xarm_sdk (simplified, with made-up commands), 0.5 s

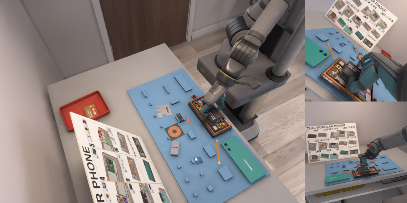R 356 237 870, 2 20 -98, 100 0 2, 23, tips 14 15 91, 14 63 92, 5 37 53. Base. Camera 684 509 1490, -23 -54 -81, -89 45 -4
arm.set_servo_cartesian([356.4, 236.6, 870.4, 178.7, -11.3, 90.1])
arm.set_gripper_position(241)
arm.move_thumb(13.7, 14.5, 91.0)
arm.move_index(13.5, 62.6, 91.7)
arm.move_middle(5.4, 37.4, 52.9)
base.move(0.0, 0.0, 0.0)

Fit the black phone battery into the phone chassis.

arm.set_servo_cartesian([354.4, 238.2, 858.3, 179.1, -11.6, 90.0])
arm.set_gripper_position(81)
arm.move_thumb(13.7, 21.1, 89.3)
arm.move_index(14.7, 54.9, 89.6)
base.move(0.1, -0.1, 0.0)
